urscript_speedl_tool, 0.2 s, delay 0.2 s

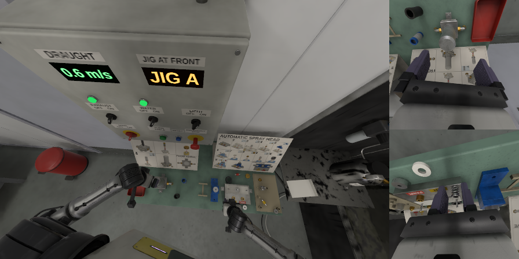R 207 902 -56, 3 93 36, -100 0 8, 30. L -239 693 56, 0 100 0, -95 0 32, 94. Base. Camera 938, 0 90 44, 100 0 0

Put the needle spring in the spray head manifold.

speedl(in_tool([-0.010, 0.003, -0.010, -0.03, 0.52, 0.00]), a=5) # right
rq_move(173) # right
speedl(in_tool([0.000, 0.000, 0.000, 0.00, 0.00, 0.00]), a=5) # left
rq_move(0) # left
set_base([0.000, 0.000, 0.00])
